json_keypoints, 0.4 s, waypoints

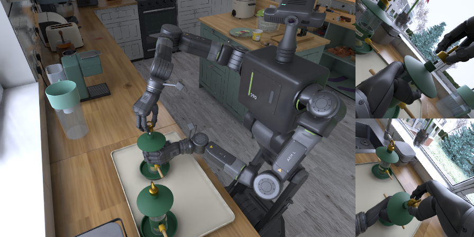R 516 -117 252, 0 0 -100, 93 37 0, 19, tips 16 29 124, 24 62 125, 7 63 125, -10 43 55, -22 41 51. L 531 -139 136, 59 -81 -7, -81 -59 -1, 23, tips 17 -26 123, 21 -69 124, 4 -61 125, -13 -69 121, -27 -83 110. Base. Camera 757 575 860, -36 -69 -62, -87 49 -3
{"right": {"points": [515.9, -117.2, 371.5, 498.2, -123.9, 251.5, 534.4, -109.7, 251.6], "thumb": [16.0, 28.7, 124.3], "index": [23.6, 62.5, 125.4], "middle": [6.6, 62.8, 125.0], "ring": [-10.1, 43.4, 55.5], "little": [-21.8, 41.4, 50.6]}, "left": {"points": [460.6, -42.4, 143.9, 513.9, -151.8, 135.9, 548.9, -126.2, 136.2], "thumb": [16.8, -26.4, 122.7], "index": [20.7, -68.8, 123.9], "middle": [3.7, -60.8, 124.5], "ring": [-12.5, -68.7, 121.3], "little": [-27.3, -83.1, 109.5]}, "base": [0.0, 0.0, 0.000]}

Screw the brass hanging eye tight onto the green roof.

{"right": {"points": [517.6, -116.5, 367.0, 505.9, -120.0, 247.0, 527.8, -111.4, 246.9], "thumb": [17.3, 41.9, 121.0], "index": [22.6, 57.0, 122.9], "middle": [6.3, 55.8, 122.1], "ring": [-10.4, 42.8, 55.6], "little": [-21.2, 40.6, 51.3]}, "left": {"points": [460.1, -42.1, 138.5, 519.4, -147.0, 130.6, 542.4, -130.2, 130.4], "thumb": [16.9, -41.8, 119.3], "index": [20.1, -58.9, 121.9], "middle": [4.1, -52.4, 121.1], "ring": [-12.5, -66.8, 121.0], "little": [-27.2, -82.3, 109.4]}}
